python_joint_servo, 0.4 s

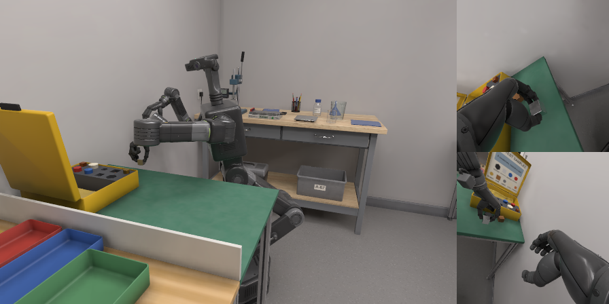R joints 37 54 21 132 88 -97 12, 393 -286 982, 18 21 -96, 83 50 26, 48, tips 15 15 124, 21 78 125, 4 79 125, -13 79 121, -27 81 109. L joints 106 26 -94 123 56 -80 84, 441 -3 854, 0 0 -100, -95 31 0, 24, tips 15 -25 125, 24 -63 126, 7 -65 125, -10 -43 56, -22 -41 51. Torso joints 172. Base. Camera 258 1408 1307, -17 -94 -29, -98 18 2
right.servo_j([0.642, 0.943, 0.363, 2.309, 1.528, -1.691, 0.213])
right.gripper.move(0.048)
right.move_thumb(0.015, 0.015, 0.124)
right.move_index(0.021, 0.078, 0.125)
right.move_middle(0.004, 0.079, 0.125)
right.move_ring(-0.013, 0.079, 0.121)
right.move_little(-0.027, 0.081, 0.109)
left.servo_j([1.843, 0.448, -1.640, 2.155, 0.976, -1.404, 1.465])
left.gripper.move(0.024)
left.move_thumb(0.015, -0.025, 0.125)
left.move_index(0.024, -0.063, 0.126)
left.move_middle(0.007, -0.065, 0.125)
left.move_ring(-0.010, -0.043, 0.056)
left.move_little(-0.022, -0.041, 0.051)
torso.move(0.172)
base.move(0.000, 0.000, 0.000)

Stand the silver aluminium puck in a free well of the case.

right.servo_j([0.644, 0.944, 0.363, 2.309, 1.529, -1.691, 0.214])
right.gripper.move(0.049)
right.move_index(0.021, 0.079, 0.125)
right.move_ring(-0.013, 0.078, 0.121)
right.move_little(-0.027, 0.080, 0.110)
left.servo_j([1.901, 0.554, -1.593, 2.122, 1.092, -1.350, 1.301])
left.gripper.move(0.009)
left.move_thumb(0.017, -0.038, 0.121)
left.move_index(0.023, -0.056, 0.124)
left.move_middle(0.006, -0.060, 0.123)
left.move_ring(-0.010, -0.044, 0.056)
left.move_little(-0.021, -0.041, 0.051)
